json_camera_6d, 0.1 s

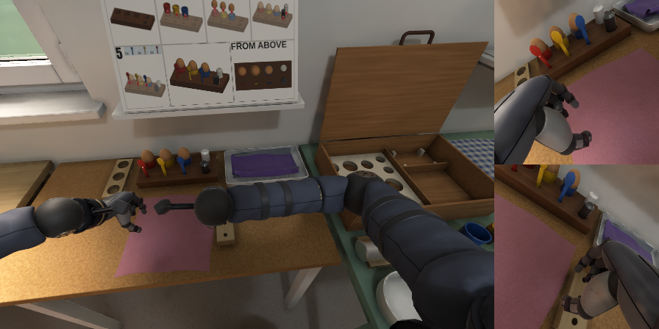R -103 145 620, -9 71 70, -7 -70 71, 26, tips 15 18 124, 15 75 125, 7 43 74, -10 41 66, -21 39 60. L -300 154 612, 20 68 70, 6 71 -71, 26, tips 15 -19 124, 15 -75 125, 6 -43 74, -10 -40 66, -21 -39 60. Base. Head -12 46. Camera 617, 0 -70 -72
{"right": {"position": [-0.103, 0.145, 0.620], "rotation": [-0.993, -0.011, -0.115, -0.074, -0.705, 0.706], "gripper": 0.026, "thumb": [0.015, 0.018, 0.124], "index": [0.015, 0.075, 0.125], "middle": [0.007, 0.043, 0.074], "ring": [-0.010, 0.041, 0.066], "little": [-0.021, 0.039, 0.060]}, "left": {"position": [-0.300, 0.154, 0.612], "rotation": [0.977, -0.189, -0.100, 0.064, 0.705, -0.706], "gripper": 0.026, "thumb": [0.015, -0.019, 0.124], "index": [0.015, -0.075, 0.125], "middle": [0.006, -0.043, 0.074], "ring": [-0.010, -0.040, 0.066], "little": [-0.021, -0.039, 0.060]}, "base": [0.000, 0.000, 0.000], "head": [-0.208, 0.802]}

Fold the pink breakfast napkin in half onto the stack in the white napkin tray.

{"right": {"position": [-0.118, 0.157, 0.624], "rotation": [-0.992, -0.011, -0.127, -0.083, -0.701, 0.708], "gripper": 0.026, "thumb": [0.015, 0.019, 0.124], "index": [0.015, 0.075, 0.125], "middle": [0.007, 0.043, 0.074], "ring": [-0.010, 0.041, 0.066], "little": [-0.021, 0.039, 0.059]}, "left": {"position": [-0.315, 0.165, 0.616], "rotation": [0.978, -0.181, -0.099, 0.059, 0.705, -0.707], "gripper": 0.025, "thumb": [0.015, -0.018, 0.124], "index": [0.015, -0.075, 0.125], "middle": [0.006, -0.043, 0.074], "ring": [-0.010, -0.040, 0.066], "little": [-0.021, -0.039, 0.060]}, "base": [0.000, 0.000, 0.000], "head": [-0.207, 0.802]}
